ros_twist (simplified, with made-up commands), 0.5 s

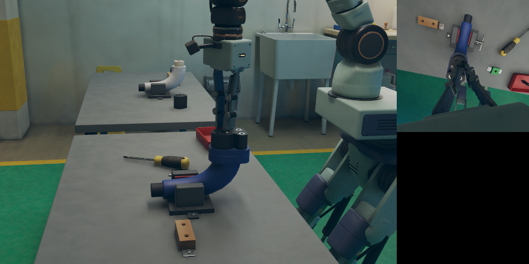R 453 217 193, 0 0 -100, 49 -87 0, 14. Base. Camera 662 1175 476, -15 -94 -30, -99 15 2

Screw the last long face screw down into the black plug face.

twist: {linear: {x: 0.000, y: 0.001, z: -0.001}, angular: {x: 0.00, y: 0.00, z: -1.25}}
gripper: {position: 0.000}
cmd_vel: {linear: {x: 0.000, y: 0.000}, angular: {z: 0.000}}
